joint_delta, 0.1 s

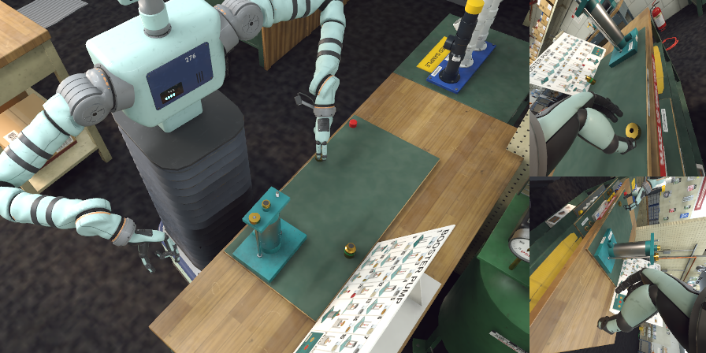R joints -4 71 0 130 85 -53 -36, 398 -307 164, 55 -15 -82, 27 96 0, 32, tips 13 8 105, 13 70 106, 5 37 62. L joints 15 84 -45 129 58 -37 31, 336 275 57, 0 0 -100, -77 64 0, 39, tips 13 -13 105, 18 -65 105, 3 -65 105. Torso joints 300. Base. Camera 949 -385 1144, -48 35 -80, 64 76 -5

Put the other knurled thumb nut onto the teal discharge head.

R500500500500500500500499t500500500i500500500m500500500 L500494497496499498498499t500500500i500500500m500500500 B500500500
